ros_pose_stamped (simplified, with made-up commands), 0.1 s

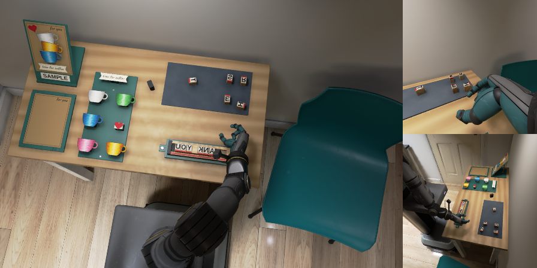R 446 -128 877, 51 55 -66, 73 -68 0, 20, tips 13 16 104, 13 62 105, 5 36 62. Base. Camera 122 -77 2068, 25 2 -97, 13 -99 1
pose: {position: {x: 0.4456, y: -0.1282, z: 0.8767}, orientation: {x: -0.836, y: -0.363, z: -0.377, w: 0.166}}
gripper: {position: 0.0203}
thumb: {thumb_x: 0.0126, thumb_y: 0.0162, thumb_z: 0.1045}
index: {index_x: 0.0128, index_y: 0.0618, index_z: 0.1053}
middle: {middle_x: 0.0054, middle_y: 0.0364, middle_z: 0.0619}
base: {forward: 0.0000, left: 0.0000, turn_left: 0.000}

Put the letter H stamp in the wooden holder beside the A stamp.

pose: {position: {x: 0.4658, y: -0.1370, z: 0.8771}, orientation: {x: -0.877, y: -0.276, z: -0.375, w: 0.120}}
gripper: {position: 0.0206}
thumb: {thumb_x: 0.0124, thumb_y: 0.0160, thumb_z: 0.1045}
index: {index_x: 0.0127, index_y: 0.0614, index_z: 0.1053}
middle: {middle_x: 0.0054, middle_y: 0.0365, middle_z: 0.0620}
base: {forward: 0.0000, left: -0.0001, turn_left: 0.000}
